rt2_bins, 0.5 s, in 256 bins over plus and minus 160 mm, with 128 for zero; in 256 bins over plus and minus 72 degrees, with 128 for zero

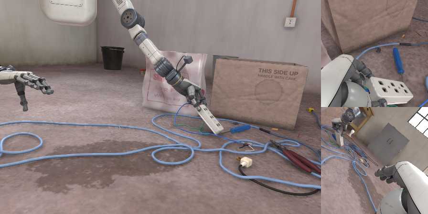R 422 -61 121, 29 53 -80, 28 75 60, 96, tips 15 -12 123, 21 106 124, 4 106 125, -13 107 122, -28 104 102. L 429 544 95, 50 34 -80, 59 -80 4, 23, tips 17 -25 124, 13 -81 125, 6 -45 63, -10 -43 56, -22 -42 51. Camera 1246 157 329, -93 25 -26, 24 97 7

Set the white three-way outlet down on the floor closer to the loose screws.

0 128 128 128 128 128 128 0 128 128 128 128 128 128 128 128 128 128 128 128 128 128 128 137 131 144 128 137 110 233 128 128 128 128 128 128 128 128 128 128 128 128 128 128 128
